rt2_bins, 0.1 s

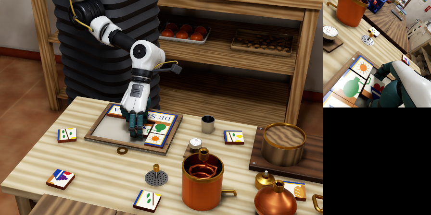R 432 -345 787, 0 0 -100, 38 -92 0, 51, tips 15 13 125, 24 79 125, 6 79 125, -10 43 56, -22 42 51. Base. Camera 1154 -1146 1579, -52 65 -56, 78 62 0

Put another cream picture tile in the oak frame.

0 129 128 127 128 128 128 161 128 128 128 128 128 128 128 128 128 128 128 128 128 128 128 128 128 128
